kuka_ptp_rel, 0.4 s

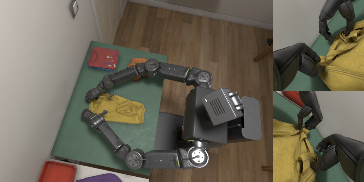R joints 76 15 -88 47 98 -28 -21, 720 -30 28, 20 19 -96, 71 65 28, 40, tips 12 12 104, 18 65 105, 3 64 105, -11 65 102, -23 67 92. L joints 71 18 -76 55 58 -42 19, 718 71 25, 13 -6 -99, -91 39 -14, 2, tips 12 -25 104, 18 -40 105, 4 -40 105, -10 -38 103, -23 -40 92. Torso joints 627. Base. Camera 423 269 1155, 1 -36 -93, -98 -20 7

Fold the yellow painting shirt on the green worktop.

R: PTP_REL {A1 0.40, A2 -0.53, A3 -0.12, A4 -0.23, A5 -0.36, A6 -0.19, A7 0.72}
R: GRIP(38.5)
R: SET_thumb({thumb_x -0.5, thumb_y 2.5, thumb_z 0.0})
L: GRIP(0.0)
